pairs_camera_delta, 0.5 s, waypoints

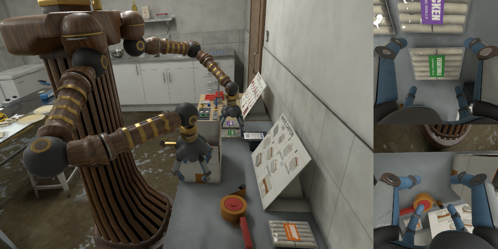R 31 180 965, 11 75 65, 79 -46 40, 104, tips 0 -62 179, 62 0 179, 0 62 179, -62 0 179. L 297 31 1583, 7 90 43, 81 -30 50, 182, tips 0 101 179, 102 0 180, 0 -101 180, -101 0 180. Base. Camera 1544, -7 -90 -43

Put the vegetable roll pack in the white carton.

R: position x=+0 y=+1 z=+0 thumb thumb_x=+0 thumb_y=+0 thumb_z=+0 index index_x=+0 index_y=+0 index_z=+0 middle middle_x=+0 middle_y=+0 middle_z=+0 ring ring_x=+0 ring_y=+0 ring_z=+0 | L: position x=+2 y=+30 z=+16 rotation rx=+0.0 ry=-0.5 rz=-0.6 grip=-7 thumb thumb_x=+0 thumb_y=-9 thumb_z=+0 index index_x=-8 index_y=+0 index_z=+0 middle middle_x=+0 middle_y=-1 middle_z=-1 ring ring_x=+7 ring_y=+0 ring_z=-1 | base forward=+0 left=+0 turn_left=+0.0
